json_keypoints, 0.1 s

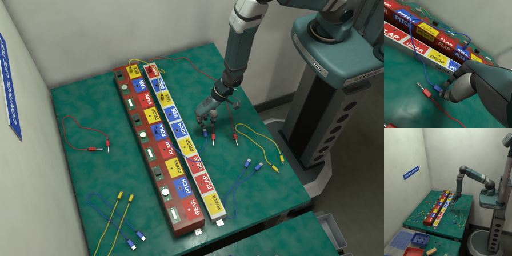R 518 23 58, -7 15 -99, 97 -21 -11, 4, tips 15 33 125, 16 60 125, 6 44 75. Base. Camera 879 729 1226, -21 -51 -83, -92 38 0
{"arm": {"points": [527.0, 4.0, 175.7, 506.4, 25.1, 58.8, 529.8, 20.1, 56.3], "thumb": [14.8, 32.8, 124.5], "index": [15.5, 60.0, 125.5], "middle": [6.2, 43.6, 74.7]}, "base": [0.0, 0.0, 0.000]}

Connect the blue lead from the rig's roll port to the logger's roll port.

{"arm": {"points": [529.8, 5.1, 174.0, 509.3, 26.1, 57.0, 532.5, 21.1, 54.5], "thumb": [14.6, 33.3, 124.9], "index": [15.2, 60.6, 125.5], "middle": [6.2, 43.5, 74.7]}, "base": [-0.1, 0.0, 0.000]}
